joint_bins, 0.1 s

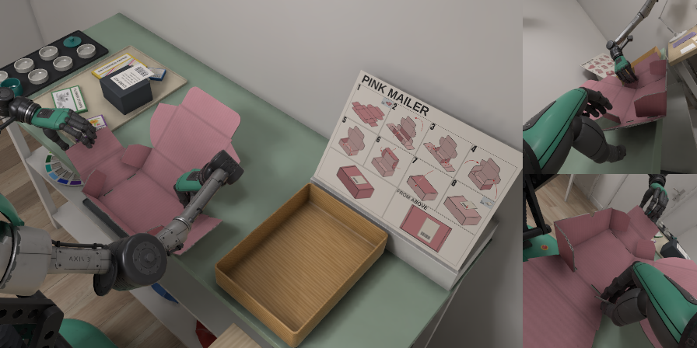R joints 45 22 -43 55 80 -82 -91, 502 -137 853, 0 0 -100, -23 97 0, 0, tips 16 36 123, 22 49 125, 4 53 124, -12 54 121, -27 49 109. L joints -4 43 -9 92 117 -55 -89, 420 212 898, 25 -51 -82, -37 73 -57, 66, tips 15 -6 124, 21 -87 125, 4 -87 125, -13 -88 122, -28 -90 109. Torso joints 368. Base. Camera -13 -837 1947, 49 44 -75, 67 -74 0

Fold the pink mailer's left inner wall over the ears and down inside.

128 128 128 128 128 128 128 0 128 128 128 128 127 127 128 128 128 128 128 128 129 127 127 126 135 124 147 115 148 152 191 128 125 128 128 131 128 128 131 128 128 131 128 128 131 130 128 128 128 128
